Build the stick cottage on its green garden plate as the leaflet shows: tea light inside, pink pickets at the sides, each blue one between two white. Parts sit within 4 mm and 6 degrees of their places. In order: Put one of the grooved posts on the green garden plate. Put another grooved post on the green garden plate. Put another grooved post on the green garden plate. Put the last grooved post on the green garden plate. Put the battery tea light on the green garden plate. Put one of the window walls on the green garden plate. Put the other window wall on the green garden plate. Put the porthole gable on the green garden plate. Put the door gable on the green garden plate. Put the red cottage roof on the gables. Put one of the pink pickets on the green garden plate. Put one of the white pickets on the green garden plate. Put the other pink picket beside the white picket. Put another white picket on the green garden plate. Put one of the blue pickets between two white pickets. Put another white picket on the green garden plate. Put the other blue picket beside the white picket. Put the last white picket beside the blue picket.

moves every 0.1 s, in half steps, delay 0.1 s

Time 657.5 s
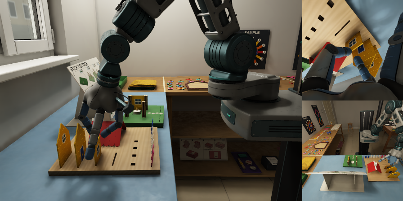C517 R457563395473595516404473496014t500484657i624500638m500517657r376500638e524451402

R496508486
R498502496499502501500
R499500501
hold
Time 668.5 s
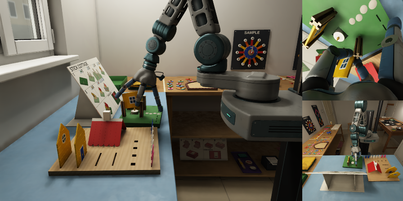C517 R481567484468594494493492401002t500489656i609500651m500509656r402500656e537445470

R500498500
R501486501i504500497m500503500r493500496
R503470500500502500500t500499501i507500495m500504501r485500491
R498452490499506499500t500498501m500504501r480500487
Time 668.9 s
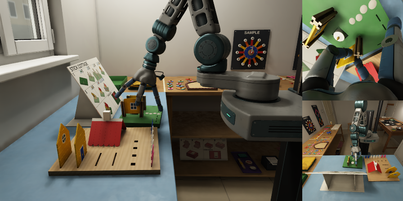C517 R481566484468595494493492401004t500487656i609500650m500511656r401500655e538445469

R491442476499512499500t500497501i506500495m500504501r484500489
R476442455500522497500i506500495m500503501r488500490
R463448433500530494500i506500495r492500494
R456464421498534493500t500499500i507500494
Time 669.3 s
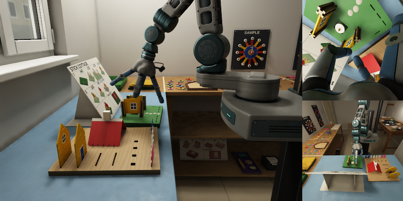C517 R479555479468595497483491402011t500485657i617500644m500515657r382500643e546442459

R453478421498538493500r497500498
R451488422495538493500r499500499
R453494421495538493500
R454496422497536495500i501500499
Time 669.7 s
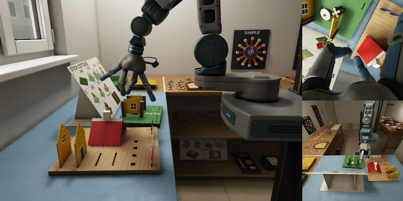C517 R469549462473596503457491410013t500484657i623500639m500516657r376500639e542442447

R454496422497536495500
R453494424495538493500
R451494422494538495500
R453494424496536496500
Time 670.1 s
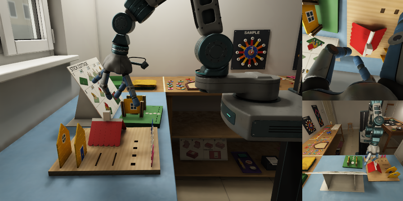C517 R459548446480598507433491426013t500484657i624500638m500516657r376500638e532444437

R453494424496536496500
R453496424493536496500
R453496424493538496500
R454494425493538496500
